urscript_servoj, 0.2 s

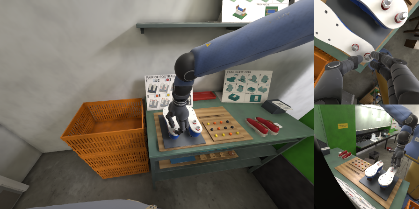R joints 123 11 -112 127 -59 18 -39, 522 71 159, 0 0 -100, -46 -89 0, 19, tips 0 -22 177, 15 20 178, -15 20 178. Torso joints 662. Base. Camera 136 29 638, 72 29 -64, 37 -93 0
servoj([2.1534, 0.1982, -1.9559, 2.2118, -1.0340, 0.3082, -0.6794])
rq_move(222)
set_thumb([0.000, -0.022, 0.177])
set_index([0.015, 0.020, 0.178])
set_middle([-0.015, 0.020, 0.178])
set_torso([0.662])
set_base([0.000, 0.000, 0.0000])

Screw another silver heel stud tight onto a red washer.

servoj([2.1752, 0.1911, -1.9765, 2.2169, -1.0038, 0.3119, -1.0981])
rq_move(221)
set_thumb([0.000, -0.022, 0.176])
set_index([0.015, 0.021, 0.178])
set_middle([-0.015, 0.021, 0.178])
